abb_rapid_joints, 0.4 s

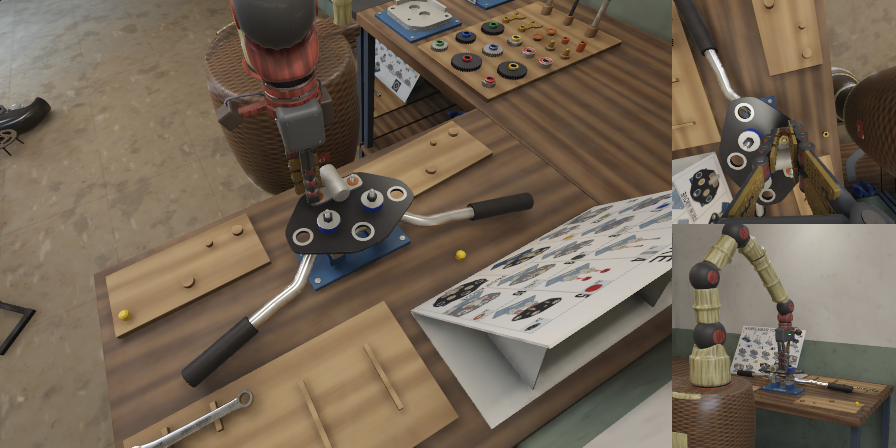R joints 14 -5 35 112 0 38 -97, 437 -99 992, -1 0 -100, -99 12 1, 14. Torso joints 245. Camera 807 -197 1422, -54 20 -82, 43 90 -7
MoveAbsJ [13.7,-4.8,35.3,111.5,-0.2,38.2,-96.5], vmax, fine, tool0;
g_MoveTo 14.2;
Set_torso [244.9];

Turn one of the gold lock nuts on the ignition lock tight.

MoveAbsJ [13.7,-4.9,35.3,111.6,-0.2,38.2,-94.0], vmax, fine, tool0;
g_MoveTo 8.4;
